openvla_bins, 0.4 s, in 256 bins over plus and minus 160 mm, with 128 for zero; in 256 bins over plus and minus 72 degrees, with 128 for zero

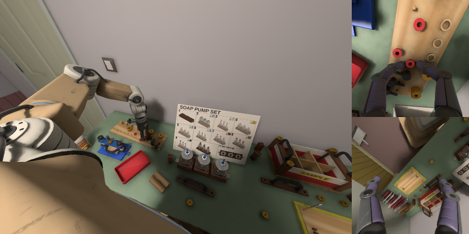R 408 243 126, 0 74 67, -38 -62 69, 126, tips 0 -74 146, 0 74 147. L -193 123 755, 0 74 67, 8 -67 74, 27, tips 0 22 146, 0 -22 146. Base. Head 38 42. Camera 621, 0 -74 -67

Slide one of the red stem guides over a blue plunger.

128 128 128 128 128 128 255 128 128 128 128 128 128 128 128 128 128 128 128 37 128 125 129 128 131 129 128 128 128 128 128
